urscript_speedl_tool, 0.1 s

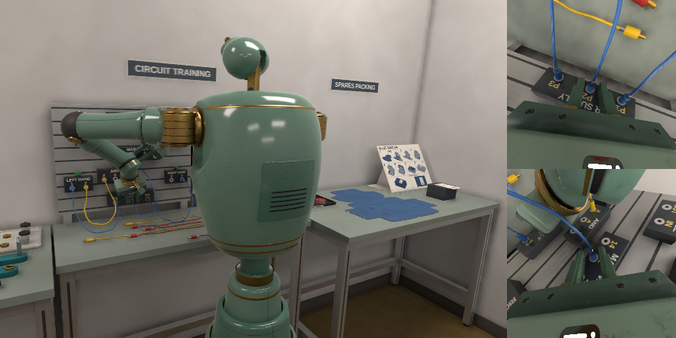R -465 258 1393, -81 57 14, -58 -73 -36, 26. L -482 438 1382, -12 84 53, -85 19 -49, 26. Base. Camera 523, 1 20 98, 100 -5 0

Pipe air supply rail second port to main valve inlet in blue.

speedl(in_tool([0.000, 0.000, 0.000, 0.00, 0.00, 0.00]), a=5) # right
rq_move(195) # right
speedl(in_tool([-0.002, 0.001, 0.008, 0.00, 0.00, 0.00]), a=5) # left
rq_move(195) # left
set_base([-0.004, -0.002, 0.00])
